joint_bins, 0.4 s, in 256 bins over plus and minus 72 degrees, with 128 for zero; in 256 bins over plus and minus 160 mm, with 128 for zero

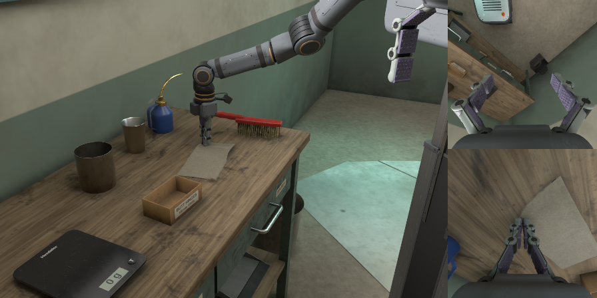R joints 12 38 52 39 -71 -37, 417 -536 20, 1 0 -100, -23 97 -1, 2. L joints -3 132 120 126 -67 24, 402 337 455, 0 0 -100, 0 100 0, 106. Torso joints 873. Camera 742 658 599, -28 -85 -44, -95 31 0

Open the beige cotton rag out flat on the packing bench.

126 128 134 128 125 128 12 128 128 128 128 128 128 255 128
